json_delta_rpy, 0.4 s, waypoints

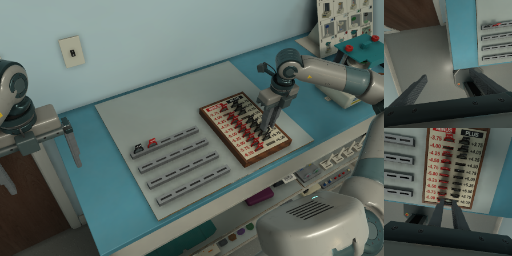R 488 -371 136, 1 0 -100, -1 -100 0, 23. L 501 317 328, 0 0 -100, 0 -100 0, 128. Base. Camera 21 271 917, 55 -38 -74, -52 -85 5

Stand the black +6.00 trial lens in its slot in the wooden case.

{"right": {"position": {"x": -17.8, "y": -29.0, "z": -4.0}, "rotation": {"roll": -0.3, "pitch": 0.5, "yaw": -0.4}, "grip": 0.00}, "left": {"position": {"x": 0.3, "y": 0.8, "z": -0.5}, "rotation": {"roll": 0.0, "pitch": -0.1, "yaw": 0.0}}, "base": {"forward": -0.4, "left": 0.1, "turn_left": 0.0}}
